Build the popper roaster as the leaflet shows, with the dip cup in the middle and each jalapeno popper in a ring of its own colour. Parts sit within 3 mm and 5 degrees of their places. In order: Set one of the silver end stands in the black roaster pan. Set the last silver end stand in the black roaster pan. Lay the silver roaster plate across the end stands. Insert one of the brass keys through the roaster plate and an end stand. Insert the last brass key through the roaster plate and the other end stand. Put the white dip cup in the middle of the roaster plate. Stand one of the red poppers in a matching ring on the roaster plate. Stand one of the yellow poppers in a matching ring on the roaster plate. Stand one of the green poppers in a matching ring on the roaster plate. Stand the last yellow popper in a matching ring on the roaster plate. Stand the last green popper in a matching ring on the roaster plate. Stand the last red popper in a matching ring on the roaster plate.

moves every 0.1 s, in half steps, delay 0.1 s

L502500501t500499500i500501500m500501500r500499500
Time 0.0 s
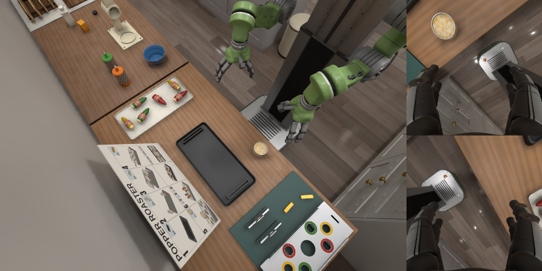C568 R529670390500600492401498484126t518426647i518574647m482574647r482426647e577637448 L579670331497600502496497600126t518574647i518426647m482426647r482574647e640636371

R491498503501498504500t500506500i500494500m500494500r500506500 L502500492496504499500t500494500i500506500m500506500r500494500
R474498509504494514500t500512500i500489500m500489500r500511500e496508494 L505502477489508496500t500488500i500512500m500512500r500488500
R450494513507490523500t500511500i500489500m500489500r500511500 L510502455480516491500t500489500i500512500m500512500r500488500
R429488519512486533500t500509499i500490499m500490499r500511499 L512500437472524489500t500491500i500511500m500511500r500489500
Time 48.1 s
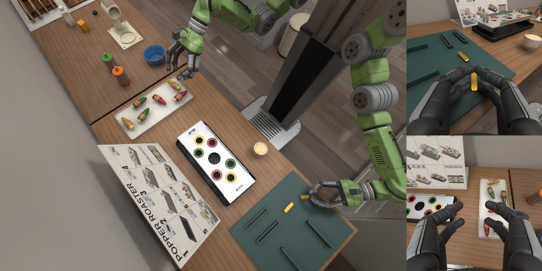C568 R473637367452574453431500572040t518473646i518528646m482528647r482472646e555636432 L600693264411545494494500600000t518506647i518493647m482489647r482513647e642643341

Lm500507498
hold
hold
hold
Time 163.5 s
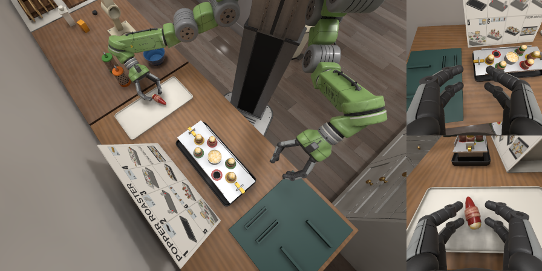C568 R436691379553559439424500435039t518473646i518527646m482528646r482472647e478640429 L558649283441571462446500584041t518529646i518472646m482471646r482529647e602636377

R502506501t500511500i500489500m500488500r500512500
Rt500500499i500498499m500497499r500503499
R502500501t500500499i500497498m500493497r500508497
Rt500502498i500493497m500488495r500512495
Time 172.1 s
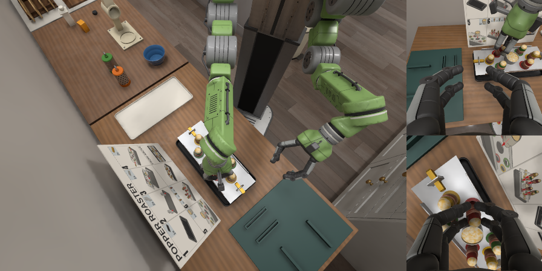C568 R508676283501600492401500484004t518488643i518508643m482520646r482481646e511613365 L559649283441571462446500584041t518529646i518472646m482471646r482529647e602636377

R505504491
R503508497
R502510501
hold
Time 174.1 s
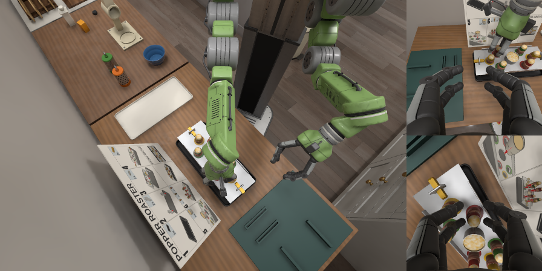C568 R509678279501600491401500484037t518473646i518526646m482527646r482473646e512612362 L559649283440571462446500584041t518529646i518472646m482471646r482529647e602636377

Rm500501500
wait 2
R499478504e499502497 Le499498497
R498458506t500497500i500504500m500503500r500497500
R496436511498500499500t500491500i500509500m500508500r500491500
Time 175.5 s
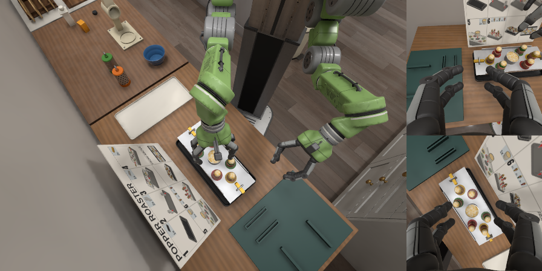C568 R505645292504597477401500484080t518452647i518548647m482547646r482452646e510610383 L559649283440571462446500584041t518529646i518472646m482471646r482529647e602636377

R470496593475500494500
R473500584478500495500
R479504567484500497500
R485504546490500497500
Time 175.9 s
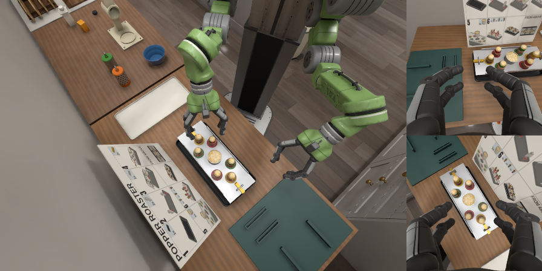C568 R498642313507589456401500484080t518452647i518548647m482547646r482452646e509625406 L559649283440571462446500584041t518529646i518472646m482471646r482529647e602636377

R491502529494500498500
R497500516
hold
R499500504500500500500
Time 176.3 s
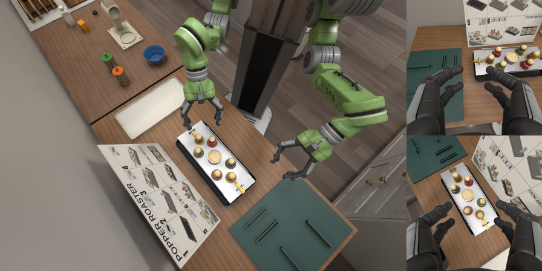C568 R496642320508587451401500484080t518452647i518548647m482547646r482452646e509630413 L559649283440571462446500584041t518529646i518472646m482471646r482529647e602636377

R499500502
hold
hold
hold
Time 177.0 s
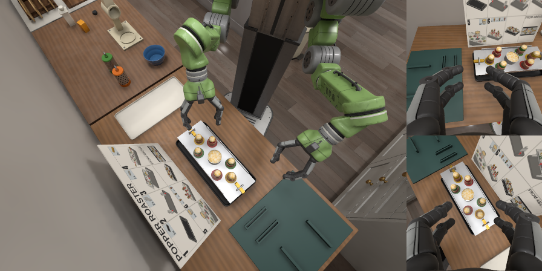C568 R496642320508587451401500484080t518452647i518548647m482547646r482452646e509630413 L559649283441571462446500584041t518529646i518472646m482471646r482529647e602636377

hold
hold
hold
hold
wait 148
done
